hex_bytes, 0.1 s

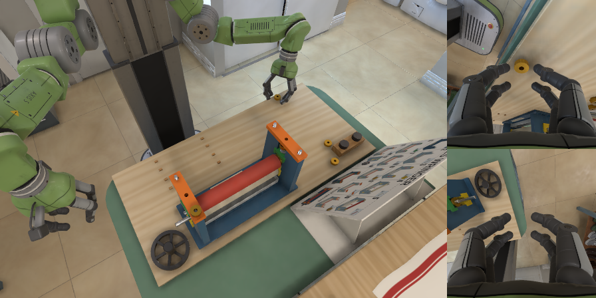R -323 537 197, 0 100 0, -94 0 -33, 33, tips 18 -25 147, 18 24 146, -18 24 147, -18 -24 146. L 185 762 739, -15 94 -30, 90 0 -43, 38, tips 18 27 146, 18 -27 146, -18 -27 147, -18 27 147. Base. Camera 800, -2 83 55, 100 3 0

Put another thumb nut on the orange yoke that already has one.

800800800800800800BE180080080080080080080080080080080080080B805805800800800C798007B380080084D8008008408008007B3800800800800
